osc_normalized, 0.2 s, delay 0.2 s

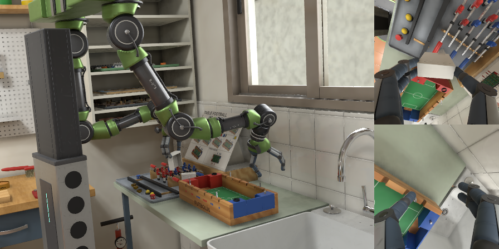R 601 -395 157, 37 -15 -92, 51 -79 34, 83, tips 0 -51 146, 12 50 147, -12 50 147. L 469 91 192, 7 -6 -100, 96 28 5, 64, tips 0 40 145, 12 -41 147, -12 -41 147. Base. Camera -653 -1521 589, 60 79 -13, 79 -61 -7

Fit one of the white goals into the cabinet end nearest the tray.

[0.001, -0.002, -0.001, 0.000, 0.000, 0.000, -0.33, 0.000, 0.000, 0.000, 0.000, 0.000, 0.000, 0.000, 0.000, 0.000, 0.072, -0.262, 0.001, -0.015, -0.015, -0.210, 0.22, 0.000, 0.000, 0.000, 0.000, 0.000, 0.000, 0.000, 0.000, 0.000, 0.000, 0.000, 0.000]
